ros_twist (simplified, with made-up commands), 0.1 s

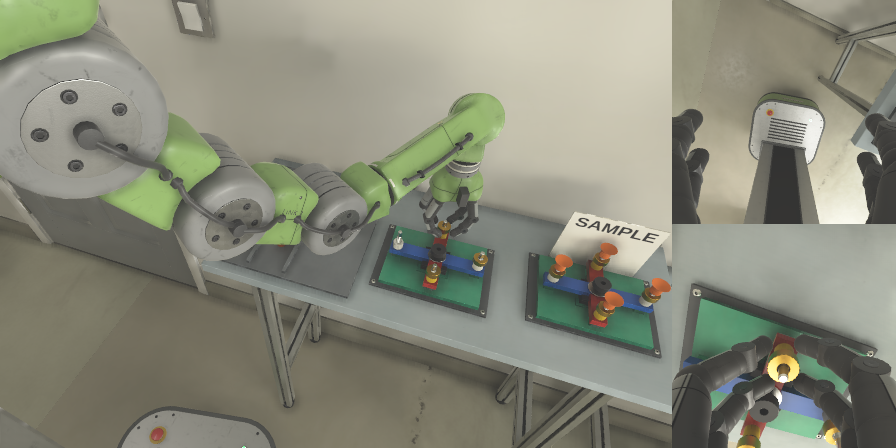R 458 -562 70, -1 0 -100, 19 -98 -1, 15, tips 18 -15 147, 18 16 147, -18 15 147, -18 -16 147. L 416 94 168, 0 0 -100, 17 -98 0, 126, tips 18 74 147, 18 -74 147, -18 -74 147, -18 74 147. Base. Camera -157 -431 721, 67 10 -74, 15 -99 0

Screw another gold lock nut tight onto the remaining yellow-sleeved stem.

right_twist: {linear: {x: 0.000, y: -0.006, z: -0.005}, angular: {x: 0.02, y: 0.01, z: 2.00}}
right_gripper: {position: 0.015}
right_thumb: {thumb_x: 0.000, thumb_y: 0.000, thumb_z: 0.000}
right_index: {index_x: 0.000, index_y: 0.000, index_z: 0.000}
right_middle: {middle_x: 0.000, middle_y: 0.000, middle_z: 0.000}
right_ring: {ring_x: 0.000, ring_y: 0.000, ring_z: 0.000}
left_twist: {linear: {x: 0.000, y: 0.000, z: 0.000}, angular: {x: 0.00, y: 0.00, z: 0.00}}
left_gripper: {position: 0.126}
left_thumb: {thumb_x: 0.000, thumb_y: 0.000, thumb_z: 0.000}
left_index: {index_x: 0.000, index_y: 0.000, index_z: 0.000}
left_middle: {middle_x: 0.000, middle_y: 0.000, middle_z: 0.000}
left_ring: {ring_x: 0.000, ring_y: 0.000, ring_z: 0.000}
cmd_vel: {linear: {x: 0.000, y: 0.000}, angular: {z: 0.00}}
